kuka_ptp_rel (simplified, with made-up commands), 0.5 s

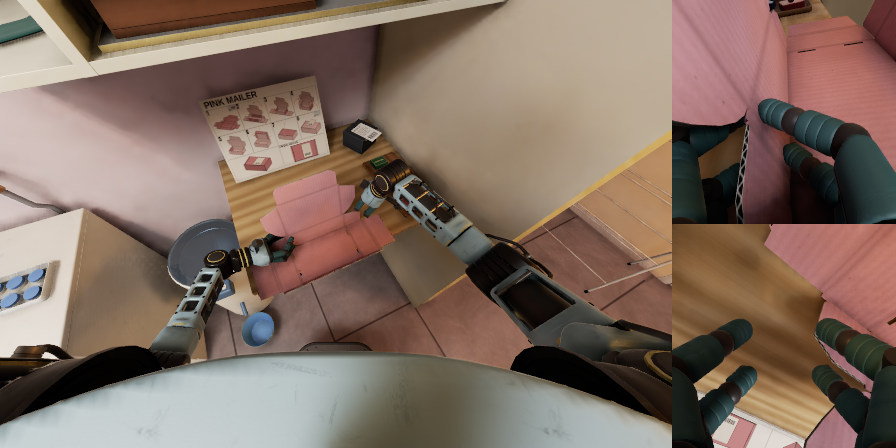R joints 40 18 -48 73 36 -69 -115, 589 -102 944, 34 17 -93, -84 51 -21, 40, tips 18 -28 131, 19 28 131, -19 28 131, -19 -28 131. L joints -1 16 -3 68 103 -62 -29, 460 146 894, 45 -86 -25, -89 -42 -17, 0, tips 19 -8 124, 19 -23 129, -19 -8 128, -19 6 129. Torso joints 871. Base. Head 0 58. Camera 122 0 1556, 53 0 -85, 0 -100 0

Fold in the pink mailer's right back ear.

R: PTP_REL {A1 -1.93, A2 -1.74, A3 0.94, A4 -2.86, A5 4.22, A6 -10.04, A7 6.37}
R: GRIP(40.3)
L: PTP_REL {A1 0.21, A2 0.17, A3 -0.15, A4 -0.14, A5 -0.19, A6 -0.24, A7 -0.14}
